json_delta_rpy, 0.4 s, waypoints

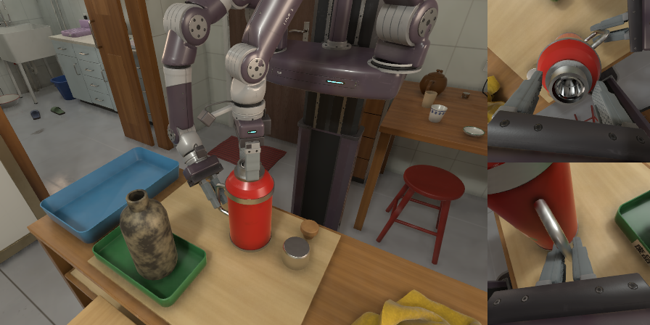R 459 -109 95, 24 71 -67, 95 -32 -1, 15. L 454 -16 253, 1 0 -100, -74 -67 -1, 76. Base. Camera 902 267 627, -68 -45 -57, -54 84 -2

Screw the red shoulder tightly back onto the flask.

{"right": {"position": {"x": 0.0, "y": -0.1, "z": 0.0}, "rotation": {"roll": -0.1, "pitch": -0.1, "yaw": -0.5}, "grip": 0.00}, "left": {"position": {"x": -0.4, "y": -0.2, "z": 0.4}, "rotation": {"roll": 0.0, "pitch": -0.1, "yaw": -0.1}, "grip": 0.47}, "base": {"forward": -0.1, "left": 0.2, "turn_left": 0.0}}
